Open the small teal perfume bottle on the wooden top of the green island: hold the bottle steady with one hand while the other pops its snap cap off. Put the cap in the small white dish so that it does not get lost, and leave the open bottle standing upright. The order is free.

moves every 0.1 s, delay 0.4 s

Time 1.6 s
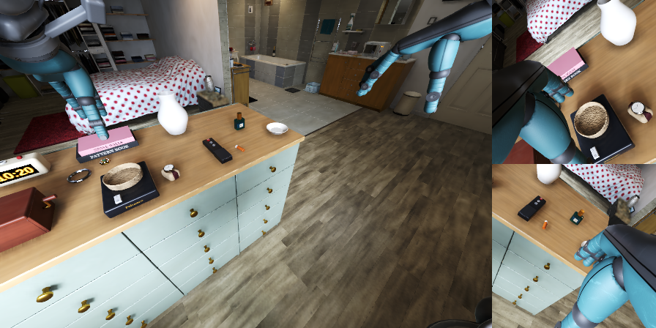C540 R573526334500600499440500580096t515488623i521606624m504606625r487607622e635542274 L428535325501600500559500419096t515512623i521394624m504394625r487393622e430535229

hold
R500498500 L500498500
R500494500e500494500 L500493500e500494500
R500487500e500487500 L500487500e499487500
R500481500e500481500 L500481500e499480500
R500476500e499476499 L500476500e503477500
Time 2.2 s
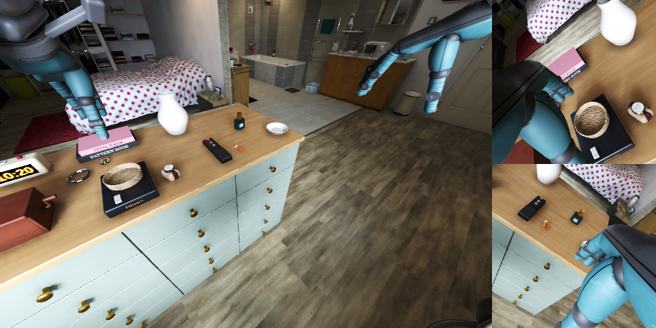C540 R573526334500600499440500580096t515488623i521606624m504606625r487607622e635542274 L428535325501600500559500419096t515512623i521394624m504394625r487393622e430535229

R500474500e498474499 L501473500e505476501
R500476500e499476499 L501476501e503477501
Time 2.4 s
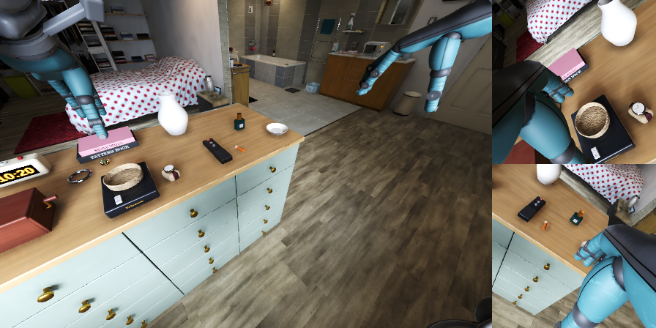C540 R573526334500600499440500580096t515488623i521606624m504606625r487607622e635542274 L428535325501600500559500419096t515512623i521394624m504394625r487393622e430535229

R500477500e500477500 L500478500e501478500
R500479500e500480500 L499480500e499479500
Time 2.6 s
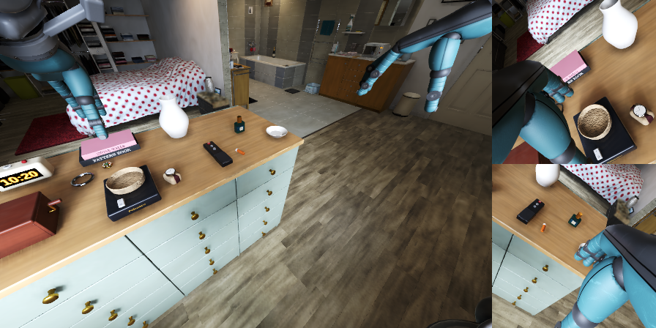C540 R573526334500600499440500580096t515488623i521606624m504606625r487607622e635541273 L428534325501600500559500419096t515512623i521394624m504394625r487393622e431534229

R500480500e500480500 L499480500e499479500
R500480500e500479500 L500479500e500479500
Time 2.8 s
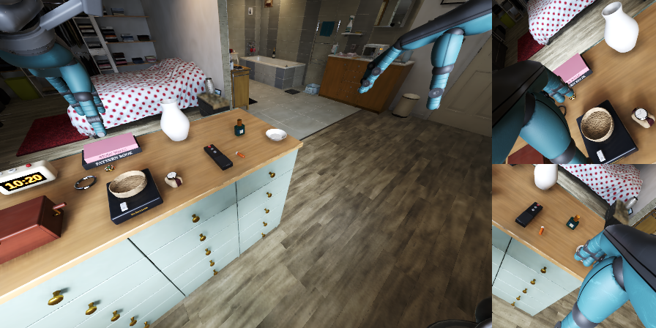C540 R573525334500600499440500580096t515488623i521606624m504606625r487607622e635541273 L429534325501600500559500419096t515512623i521394624m504394625r487393622e432535230

R500479500e500479500 L500478500e500479500
R500479500e500479501 L500479500e500479500
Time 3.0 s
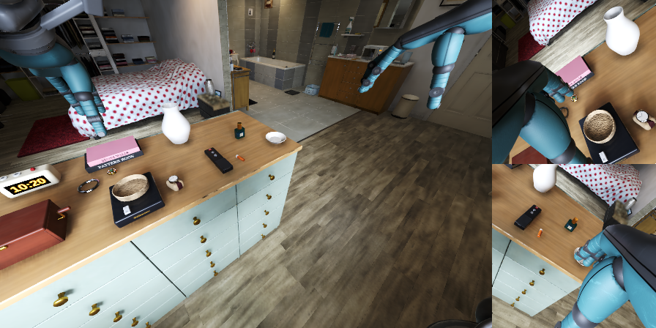C540 R573525334500600499440500580096t515488623i521606624m504606625r487607622e634540273 L428533325501600500559500419096t515512623i521394624m504394625r487393622e432534230

R500479500e500480501 L500480500e499480500
R500479500e500479500 L500479500e499479500
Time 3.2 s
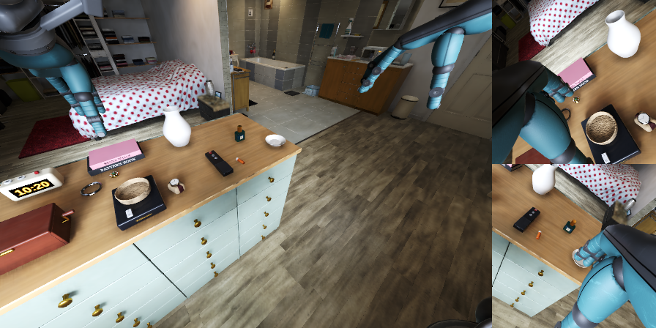C540 R573525334500600499440500580096t515488623i521606624m504606625r487607622e635540273 L428533325501600500559500419096t515512623i521394624m504394625r487393622e432534230

R500479500e500478500 L500479500e499478500
R500479500e500478500 L500479500e500478500
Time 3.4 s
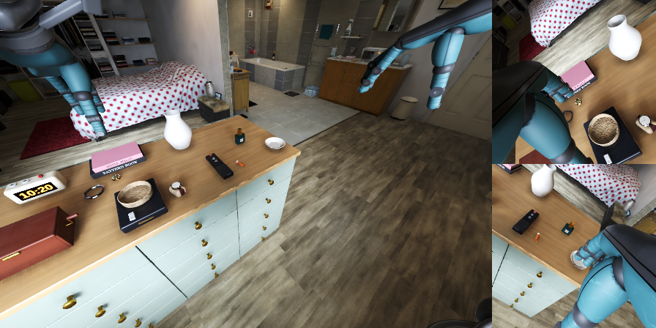C540 R573525334500600499440500580096t515488623i521606624m504606625r487607622e635541273 L428533325501600500559500419096t515512623i521394624m504394625r487393622e432535230

R500480500e500480501 L500480500e499480500
R500484500e502484502 L500484500e496482499
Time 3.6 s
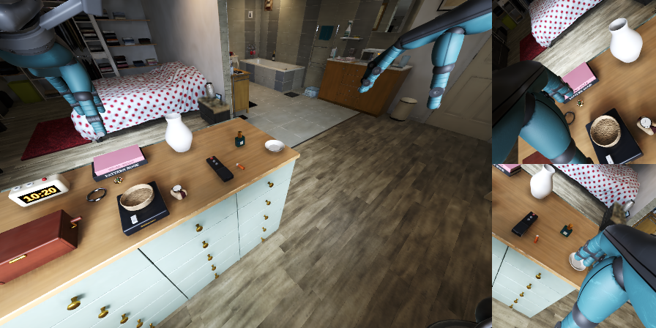C540 R573525334500600499440500580096t515488623i521606624m504606625r487607622e635540273 L428533325501600500559500419096t515512623i521394624m504394625r487393622e432534230

R500490500e502490502 L500490500e494488499
hold
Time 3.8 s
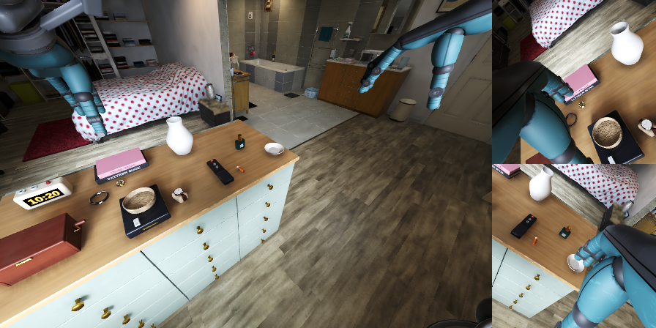C540 R573525334500600499440500580096t515488623i521606624m504606625r487607622e635540273 L428534325501600500559500419096t515512623i521394624m504394625r487393622e432534230

hold
R500500500 L500500500
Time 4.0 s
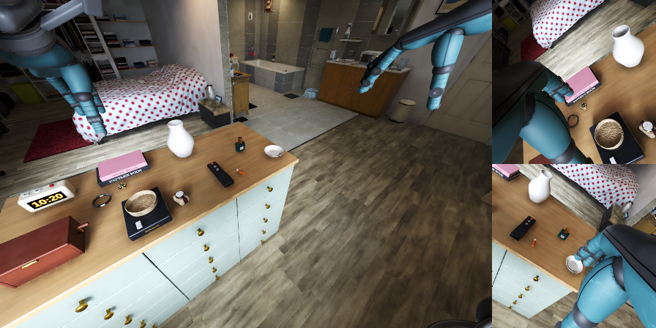C540 R573525334500600499440500580096t515488623i521606624m504606625r487607622e635541273 L428534325501600500559500419096t515512623i521394624m504394625r487393622e431534229

hold
hold
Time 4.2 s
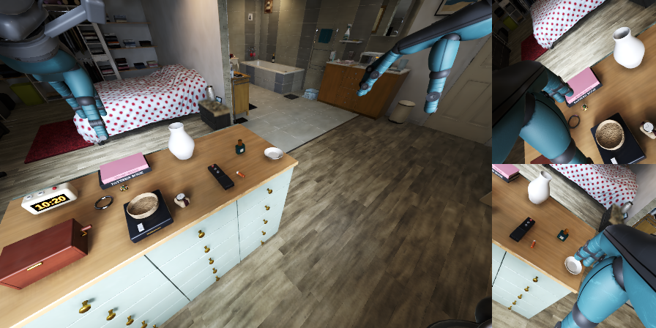C540 R573527334500600500440500580096t515488623i521606624m504606625r487607622e635542274 L428536325501600500559500419096t515512623i521394624m504394625r487393622e430535229

B501500499
B507500497
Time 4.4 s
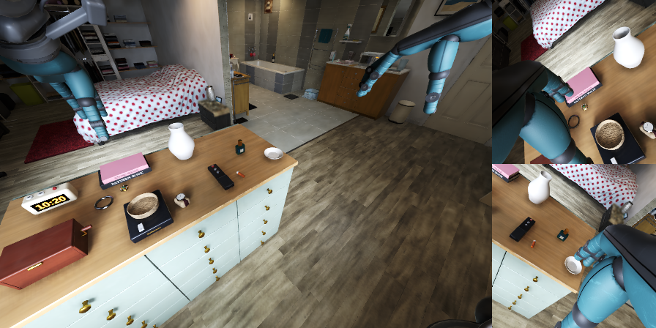C540 R573527334500600499440500580096t515488623i521606624m504606625r487607622e635542274 L428535325501600500559500419096t515512623i521394624m504394625r487393622e430535229

B516500492
B526500487
B535500482
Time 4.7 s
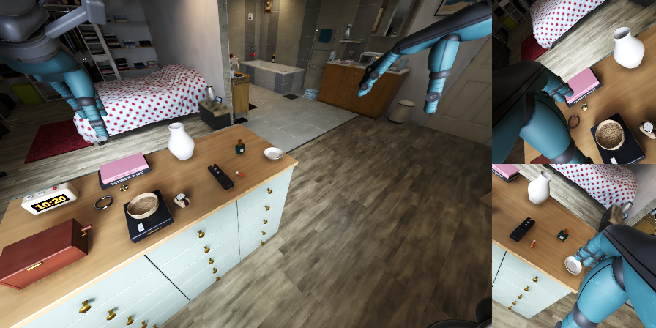C540 R573527334500600499440500580096t515488623i521606624m504606625r487607622e635542274 L428535325501600500559500419096t515512623i521394624m504394625r487393622e430535229

B543501479
B551502475
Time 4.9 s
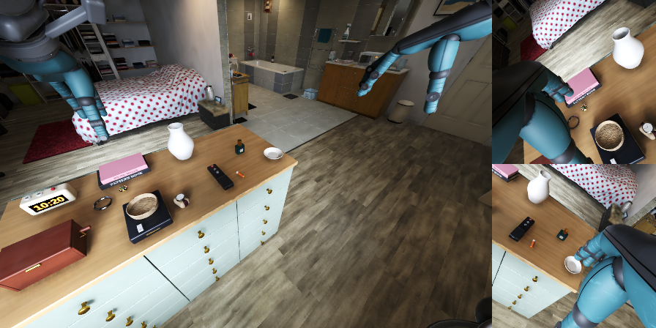C540 R573527334500600499440500580096t515488623i521606624m504606625r487607622e635542274 L428535325501600500559500419096t515512623i521394624m504394625r487393622e430535230

B557503471
B562504468
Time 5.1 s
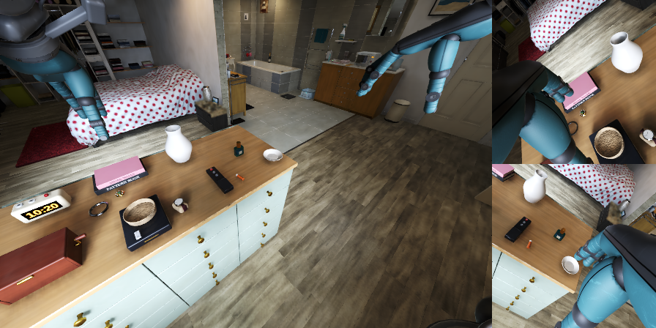C540 R573527334500600499440500580096t515488623i521606624m504606625r487607622e635542274 L428535325501600500559500419096t515512623i521394624m504394625r487393622e430535229

B566506466
B569508465
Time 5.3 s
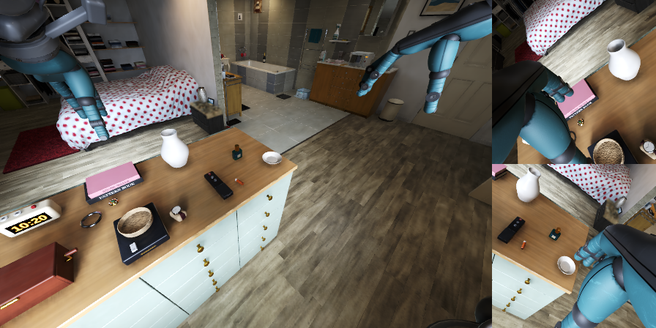C540 R573527334500600499440500580096t515488623i521606624m504606625r487607622e635542274 L428535325501600500559500419096t515512623i521394624m504394625r487393622e430535230

B570510464
B570512464
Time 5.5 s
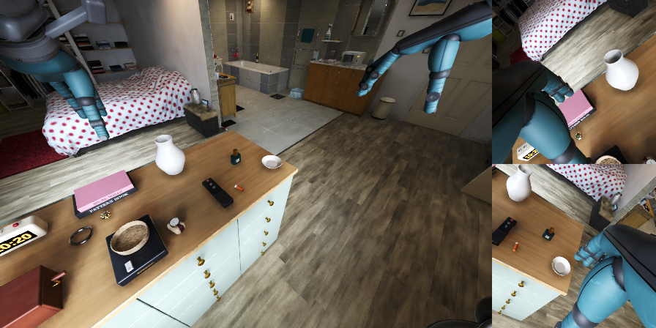C540 R573527334500600499440500580096t515488623i521606624m504606625r487607622e635542274 L428535325501600500559500419096t515512623i521394624m504394625r487393622e430535229

B568513464
B565514465
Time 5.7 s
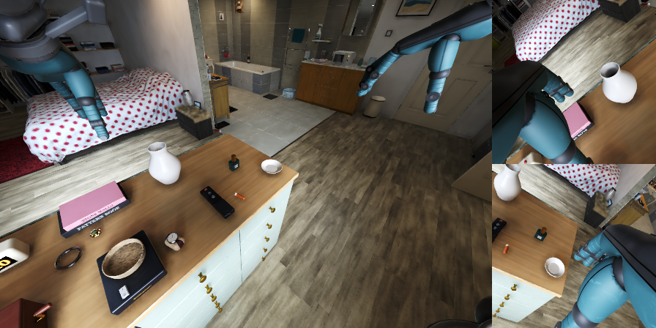C540 R573527334500600499440500580096t515488623i521606624m504606625r487607622e635542274 L428535325501600500559500419096t515512623i521394624m504394625r487393622e430535229

B561516467
B556516469
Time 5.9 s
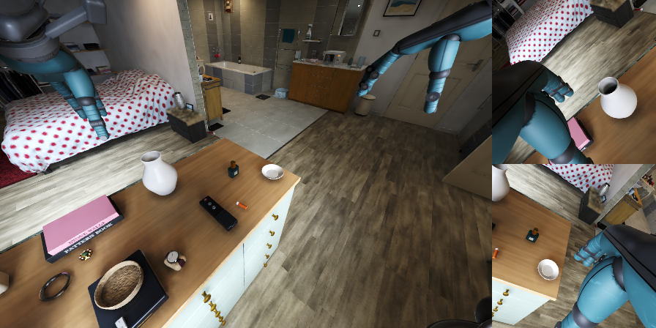C540 R573527334500600499440500580096t515488623i521606624m504606625r487607622e635542274 L428535325501600500559500419096t515512623i521394624m504394625r487393622e430535229

B550515472
B543514475
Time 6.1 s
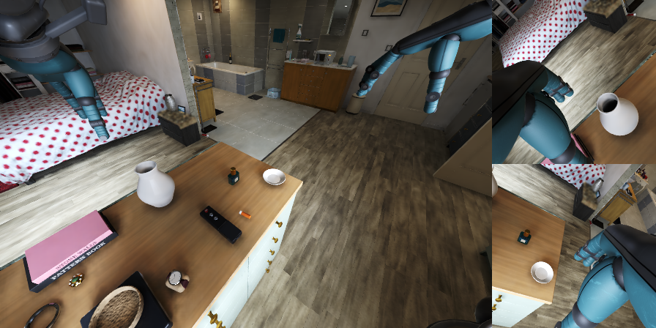C540 R573526334500600500440500580096t515488623i521606624m504606625r487607622e635542274 L428535325501600500559500419096t515512623i521394624m504394625r487393622e430535229

B536513480
B528510484
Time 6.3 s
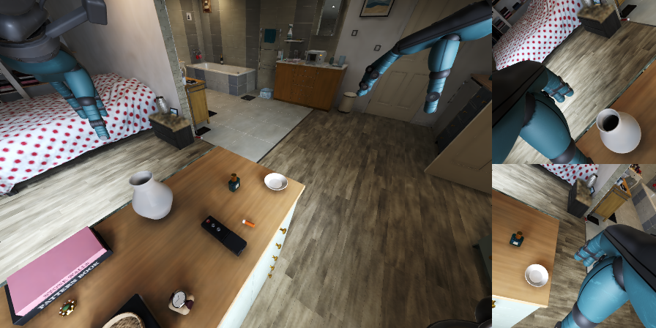C540 R573527334500600499440500580096t515488623i521606624m504606625r487607622e635542274 L428535325501600500559500419096t515512623i521394624m504394625r487393622e430535229

B519507489
B511505493
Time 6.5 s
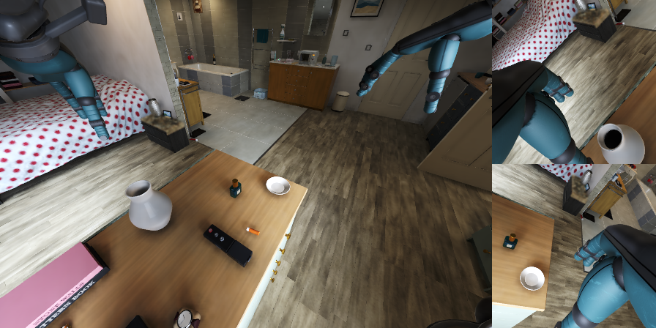C540 R573526334500600500440500580096t515488623i521606624m504606625r487607622e635542274 L428535325501600500559500419096t515512623i521394624m504394625r487393622e430535229

hold
hold
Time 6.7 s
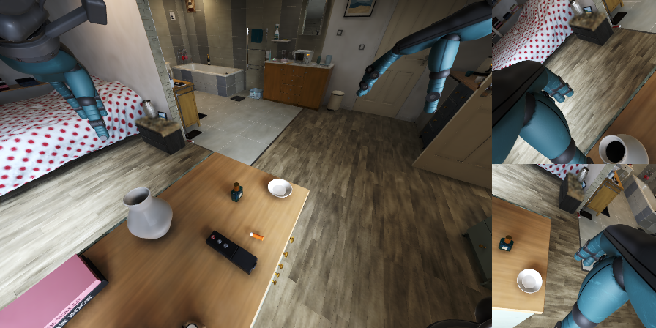C540 R573527334500600499440500580096t515488623i521606624m504606625r487607622e635542274 L428535325501600500559500419096t515512623i521394624m504394625r487393622e430535229

hold
hold
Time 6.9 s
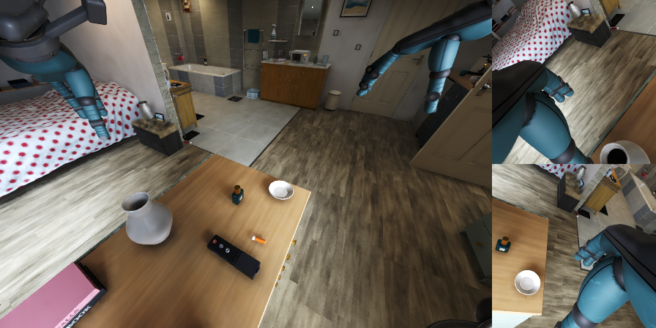C540 R573526334500600499440500580096t515488623i521606624m504606625r487607622e635542274 L428535325501600500559500419096t515512623i521394624m504394625r487393622e430535229

hold
hold
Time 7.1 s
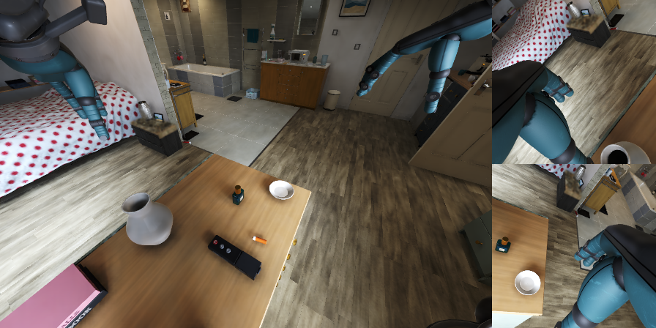C540 R573526334500600499440500580096t515488623i521606624m504606625r487607622e635542274 L428535325501600500559500419096t515512623i521394624m504394625r487393622e430535229

hold
hold
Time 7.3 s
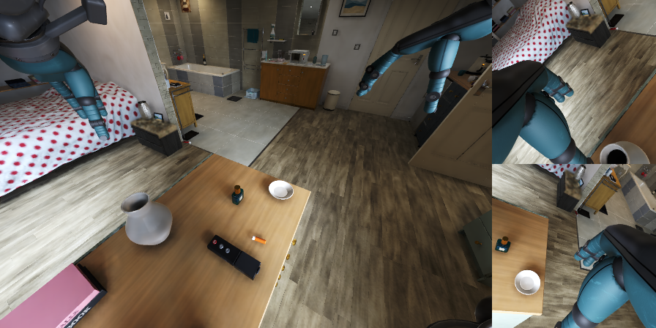C540 R573527334500600499440500580096t515488623i521606624m504606625r487607622e635542274 L428535325501600500559500419096t515512623i521394624m504394625r487393622e430535229

Ri501500500m501500500r500484501
Ri502500500r500456492
Ri502500500m502500500r502438465
Rr503452448
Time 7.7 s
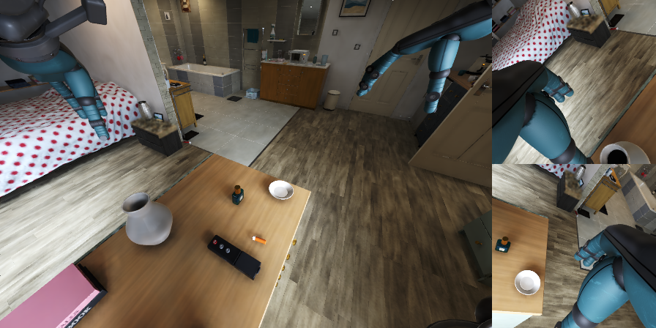C540 R573526334500600499440500580096t515488623i521606624m504606625r487607622e635542274 L428535325501600500559500419096t515512623i521394624m504394625r487393622e430535229

Rr502478457
hold
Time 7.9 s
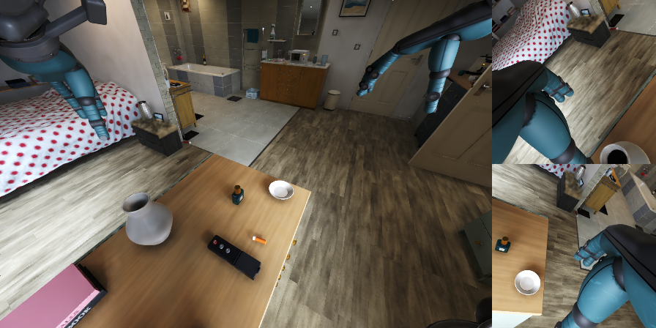C540 R573526334500600499440500580096t515488623i522605624m505606625r487587622e635542274 L428535325501600500559500419096t515512623i521394624m504394625r487393622e430535229

Rr500499494
Rr500501496
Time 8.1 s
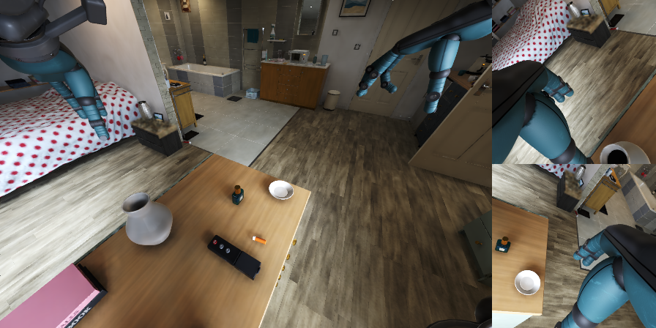C540 R573526334500600499440500580096t515488623i523605624m506606625r489543590e635542274 L428535325501600500559500419096t515512623i521394624m504394625r487393622e430535229

hold
Li501500500m501500500r500516501
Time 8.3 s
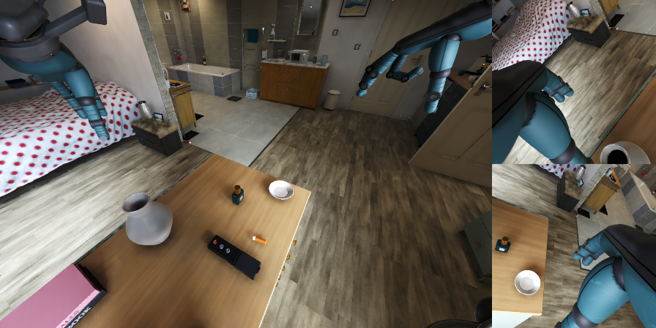C540 R573526334500600499440500580096t515488623i523606624m506606625r490539570e635542274 L428535325501600500559500419096t515512623i521394624m504394625r487393622e430535229

Li502500500r500543492
Li502500500m502500500r502562465
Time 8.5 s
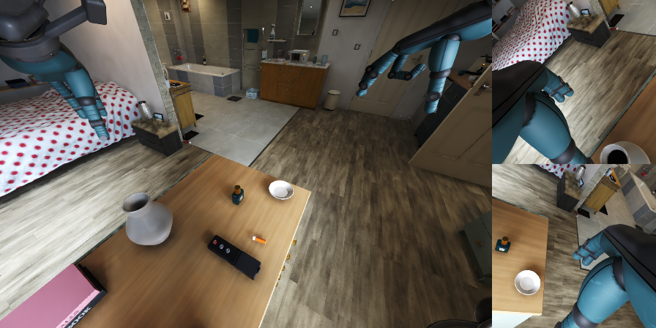C540 R573526334500600499440500580096t515488623i523606624m506606625r490539568e635542274 L428535325501600500559500419096t515512623i521394624m504394625r487393622e430535229

Lr503548448
hold
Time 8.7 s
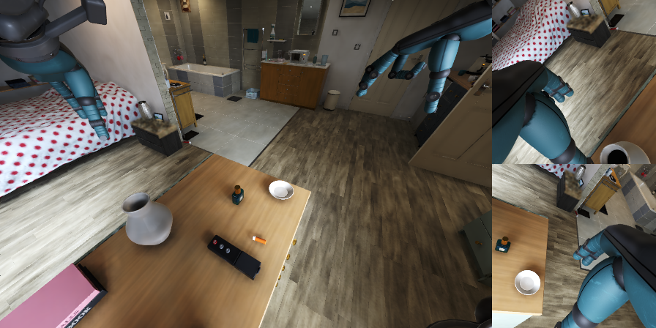C540 R573526334500600499440500580096t515488623i523606624m506606625r490540566e635542274 L428535325501600500559500419096t515512623i521394624m504394625r488397622e430535229

Lr501504480
Lr500501493
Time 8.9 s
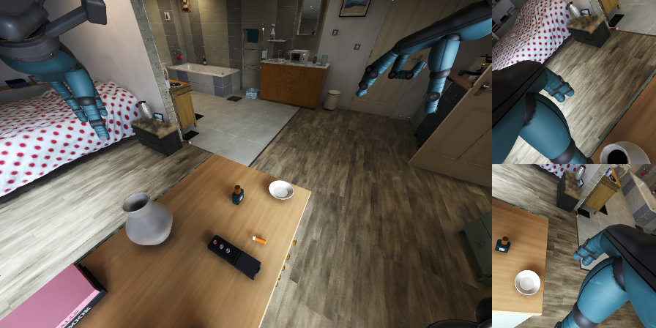C540 R573526334500600499440500580096t515488623i523606624m506606625r490540566e635542274 L428535325501600500559500419096t515512623i523395624m505394625r488438612e430535229

Rt500503501i501496501m500496500 Lt500497501i501504501m500504500r500499495
R495504502t500512501i501485501m500488500 L503504501501499499500t500488501i501515501m500512500
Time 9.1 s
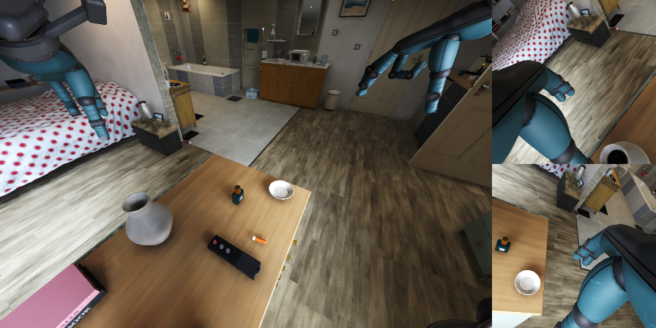C540 R573526334500600499440500580096t515488623i523606624m506606625r490540566e635542274 L428535325501600500559500419096t515512623i523394624m506394625r490460572e430535229

R489509504500499500500m500488500 L507511502502499498500m500512500
R478518508499497501500t500512500i500490500m500488500 L513522503504498496500t500489500i500506500m500511500
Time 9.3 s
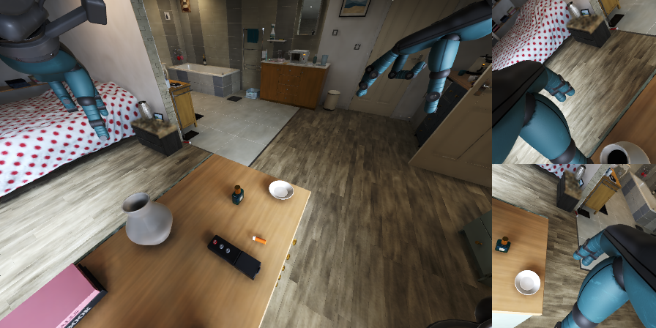C540 R573526334500600499440500580096t515488623i523606624m506606625r490540566e635542274 L428535325501600500559500419096t515512623i523394624m506394625r490461569e430535229

R468525513499496501500t500513501i499496500m500494500r500500499 L518531504507496494500t500487501i499504501m500506500r500500499
R460531515499495501500t500503500i500499500m500498500r501500500 L523538506508496493500t500497500i500501500m500502500r500501500
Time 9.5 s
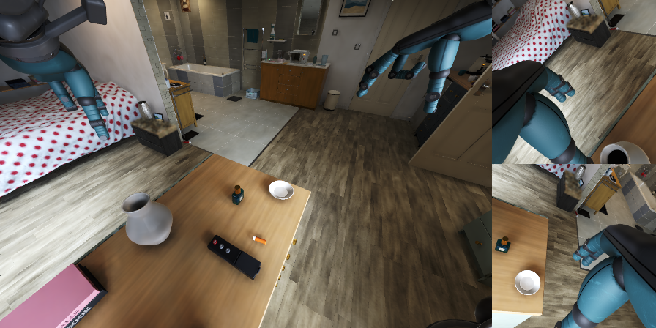C540 R572527334500600500440500580094t515492624i524599626m506602625r490540566e635542274 L429536325501600501560500420094t515508624i524401626m506399625r490460566e430536229

R458533516499495501500m500499500 L525541506508496492500m500501500
R458535516499495501500 L525542507509495492500r500500501e482529497
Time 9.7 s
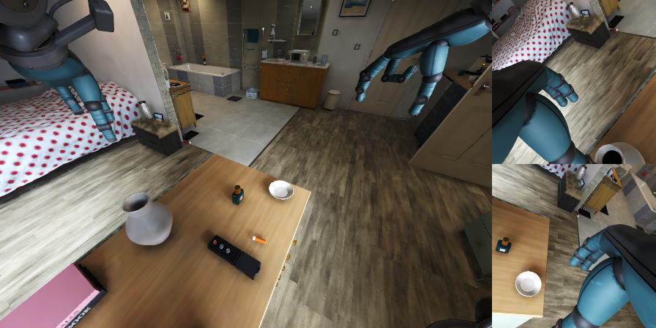C540 R566532336499600499438500579074t515502624i524590625m506592625r490540566e635543276 L433542326505600505561501421076t515499624i524408626m506408625r490459566e426539229

R457535516500495501500t500499500 L525542507509495492500
R457535516500495502500r499500500 L525542507509495492500
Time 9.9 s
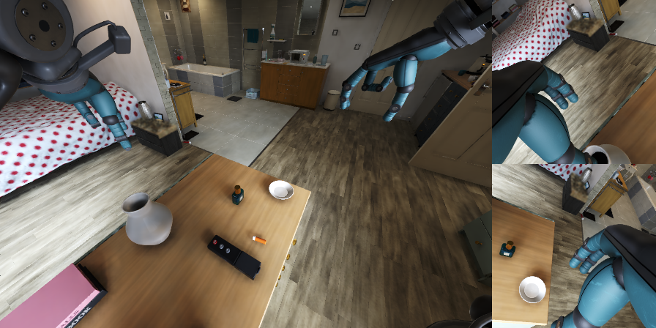C540 R560537339499600498436501577068t515507625i524589626m506591625r490540566e633543278 L436548327508599509563502423069t515494625i523410626m506409625r490460565e421545229

R458535516499495502500 L525542507508495492500
R458536516499495502500 L525543507508495492500
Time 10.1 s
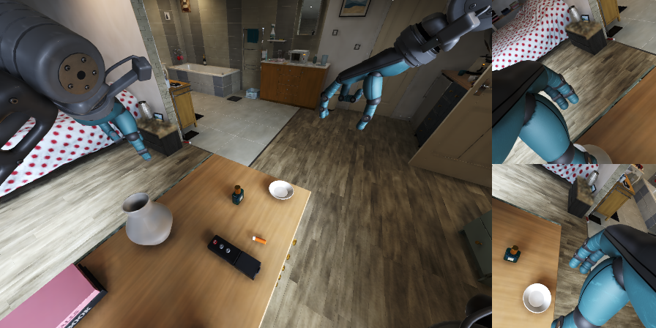C540 R551544342499600497433501575071t515504624i524589625m506590625r491540566e631542281 L442556328514598516566503425072t515496624i524410626m506409625r490460566e418551228

R458536516500495501500 L525543508509496492500
R459537515500494501500 L524543508509496492500e497528500
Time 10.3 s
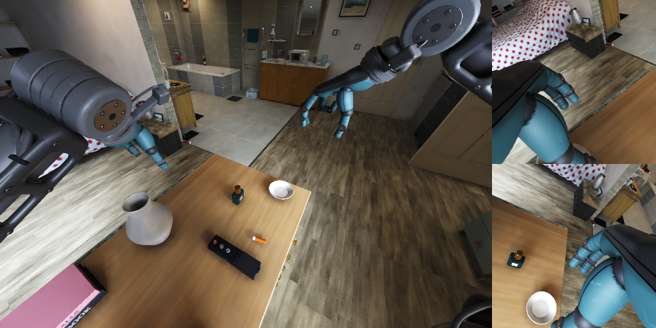C540 R540553346498600496430501572071t515504625i524590625m506590625r490540566e628540284 L449567330520595525570504428072t515497624i524410625m506409625r490460566e415557228

R460538515499494502500e474488518 L524542508509495492500
R460539515499495502500 L524542509509495492500
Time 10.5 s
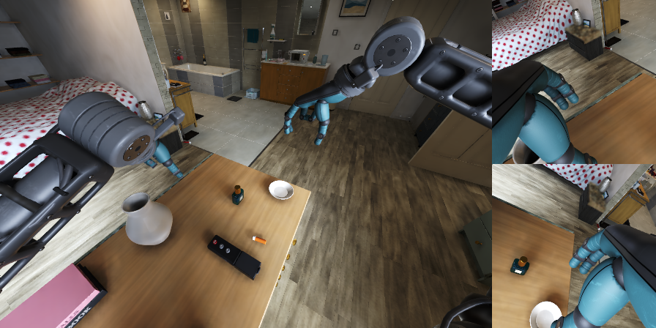C540 R533559349498600496428501570071t515504625i524590625m506590625r490540566e624537287 L453574332523593529572504431072t515497624i524410625m506409625r490460566e414563229

R460538515500495502500 L525542510509495492500
R461541514500495502500 L524545510508496492500
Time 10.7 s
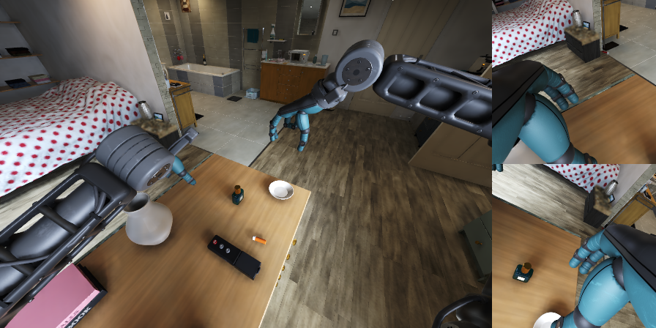C540 R525566352498600495425501567071t515504625i524590625m506590625r490540566e619534291 L458582334527589536574504433072t515497624i524410625m506409625r490460566e414569229

R463541513499495502500 L523543510509496492500
R465543513499495502500 L522544512509495493500
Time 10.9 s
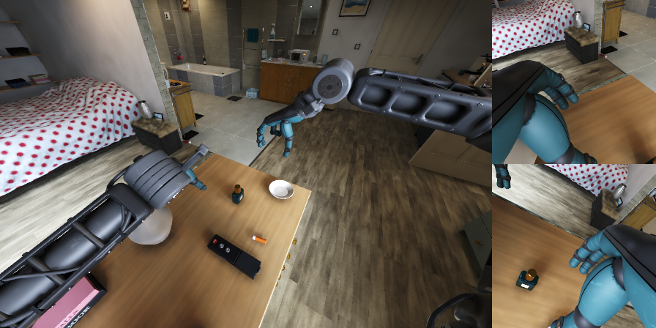C540 R517574355497600494423501564071t515504625i524590625m506590625r490540566e613532295 L464591336531585543577504436072t515497624i524410625m506409625r490460566e414575230

R467545512500495502500 L522544512509495493500
R472543509500496501500 L519540513508496493500e515528503
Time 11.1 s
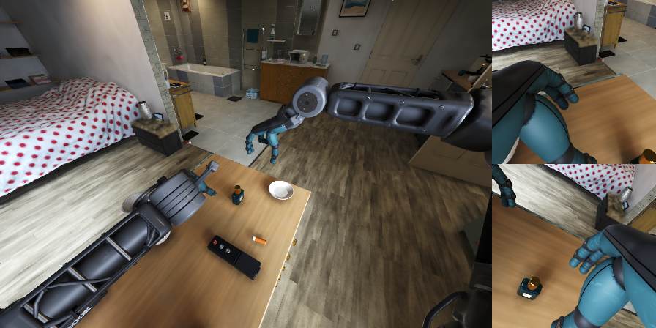C540 R507585358496600493420501560071t515504625i524590625m506590625r490540566e607531299 L470603338535579550580503439072t515497624i524410625m506409625r490460566e416582231

R479540506500496501500 L516535512507496493500e515523503
R487531504500497501500 L510525510506497495500e512517502
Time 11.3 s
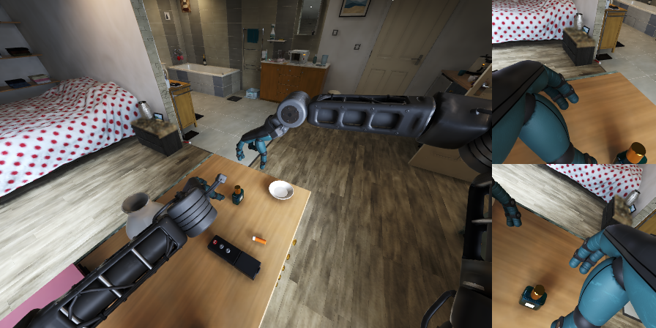C540 R501592360496600492418501558071t515504625i524590625m506590625r490540566e600532304 L474609340537575554581502442072t515497624i524410625m506409625r490460566e419589232

R495520502500498501500 L507516507504498497500
R498510500 L503508504
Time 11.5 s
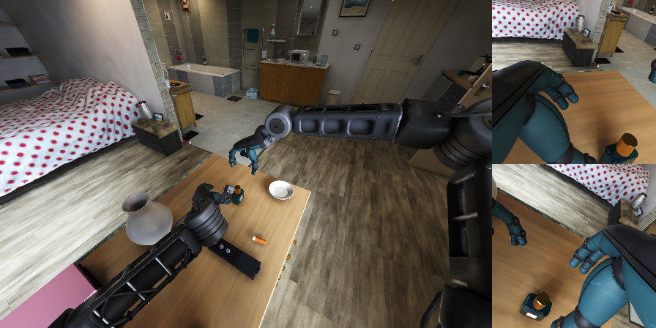C540 R495601362495600491417501555071t515504625i524590625m506590625r490540566e593534308 L478618343539570560583501445072t515497624i524410625m506409625r490460566e422595232

hold
hold
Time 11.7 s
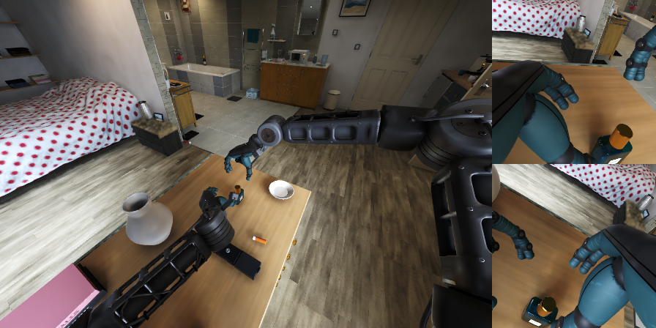C540 R492608363495599491415501553071t515504625i524590625m506590625r490540566e590537311 L481623346540566564585500447072t515497624i524410625m506409625r490460566e425599233

hold
R500503500t500504500i500495500m500495500 L502503503t500494500i500505500m500505500
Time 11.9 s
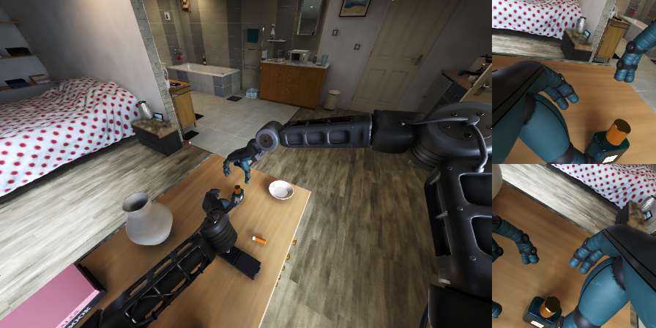C540 R492611363495599491415500552071t515504625i524590625m506590625r490540566e590538312 L482625347540564565585500447072t515497624i524410625m506409625r490460566e426601233

R501507500 L507508507
R501513499500499500500t500504500i500495500m500495500 L512513512500499500500i500505500m500505500e515497510
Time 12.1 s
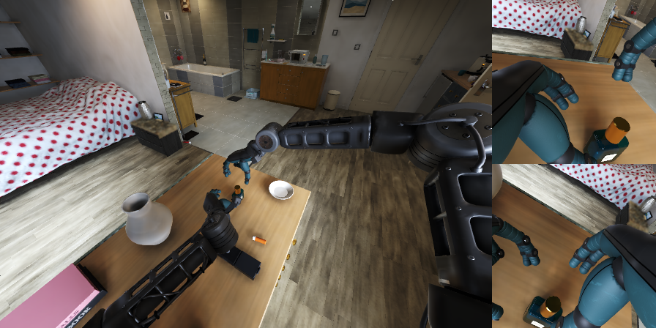C540 R492611363495599491415500552071t515504625i524590625m506590625r490540566e590538312 L482625347540564565585500447072t515497624i524410625m506409625r490460566e426601233

R501516498t500504500i500495500m500495500 L514516515t500495500i500505500m500505500e518492513
R501516498t500504500i500495500m500495500 L513516517t500495500i500505500m500505500e521494514
R501516499t500504500i500495500m500495500 L513517517500499500500i500505500m500505500e523501510
